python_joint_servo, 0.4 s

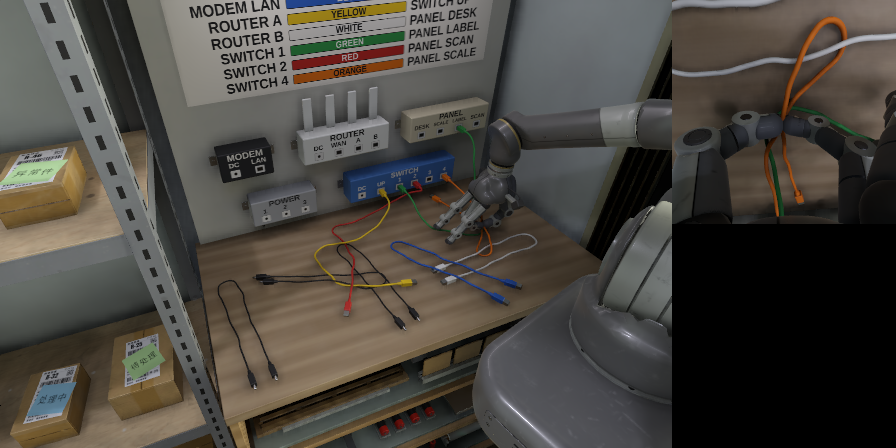R joints 82 85 68 88 -103 76 -89, 540 -380 21, 6 4 -100, 32 95 6, 0, tips 0 -13 158, 30 112 167, 0 8 160, -30 117 164. Torso joints 883. Base. Camera 2 438 711, 68 -44 -59, -56 -82 -4
arm.servo_j([1.423, 1.482, 1.187, 1.534, -1.799, 1.327, -1.556])
arm.gripper.move(0.000)
arm.move_thumb(0.000, -0.013, 0.158)
arm.move_index(0.030, 0.112, 0.167)
arm.move_middle(0.000, 0.008, 0.160)
arm.move_ring(-0.030, 0.117, 0.164)
torso.move(0.883)
base.move(0.000, 0.000, 0.000)

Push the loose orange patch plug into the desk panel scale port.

arm.servo_j([1.477, 1.418, 1.207, 1.638, -1.779, 1.336, -1.506])
arm.move_thumb(0.000, -0.005, 0.153)
arm.move_index(0.030, 0.104, 0.172)
arm.move_middle(0.000, -0.005, 0.153)
arm.move_ring(-0.030, 0.106, 0.171)
